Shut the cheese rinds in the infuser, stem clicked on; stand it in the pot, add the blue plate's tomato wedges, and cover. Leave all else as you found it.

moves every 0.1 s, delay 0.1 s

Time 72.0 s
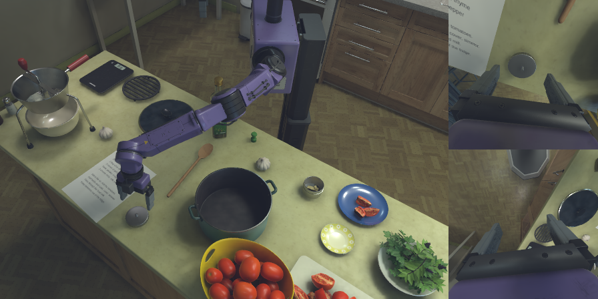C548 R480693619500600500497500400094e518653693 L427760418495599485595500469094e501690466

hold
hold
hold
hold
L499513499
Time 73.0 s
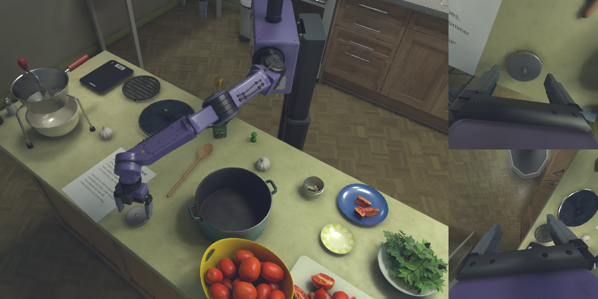C548 R480693619500600500497500400094e518653693 L426773416496598483596500474094e497697468

L501516500
hold
hold
hold
hold
L500500500500500500460
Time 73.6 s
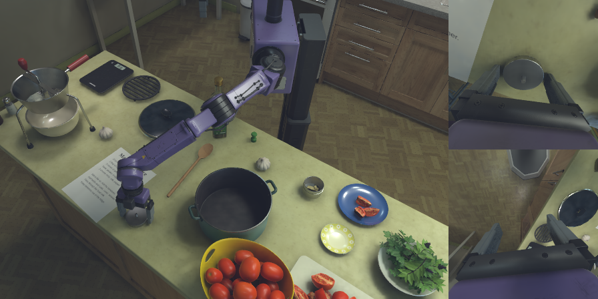C548 R480693619500600500497500400094e518653693 L426777416495598483596500474094e497699469

L500500500500500500460
L500499500500500500460
L500499500500500500490
L500499500500500500490
L500500501500500500490
L500500501e502502498
hold
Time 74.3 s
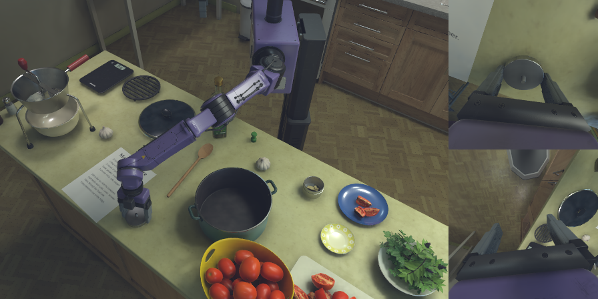C548 R480693619500600500497500400094e518653693 L426777416495598483596500473078e497699469

hold
hold
hold
hold
L500485500
L500470501
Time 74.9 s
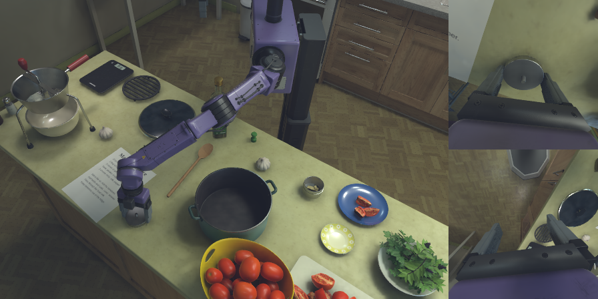C548 R480693619500600500497500400094e518653693 L426776416496598483596500474078e497699468

L501453505
L503445513500499500500
L506448528500497500500
L508456543500496500500e533467487
L510465554500495500500e534471488
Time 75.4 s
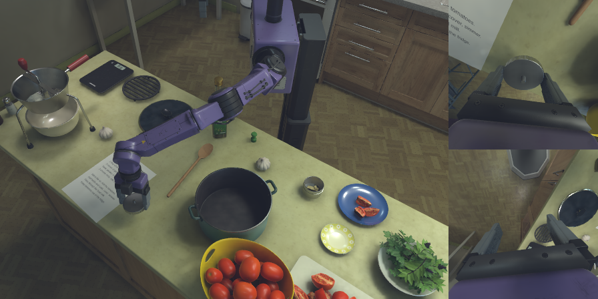C548 R480693619500600500497500400094e518653693 L427757423495598483597500476078e505686464

L511470560500495500500e531477490
L511472562501494499500e525480494
L511473563501494499500
L511474561501494499500
L511476558500495499500
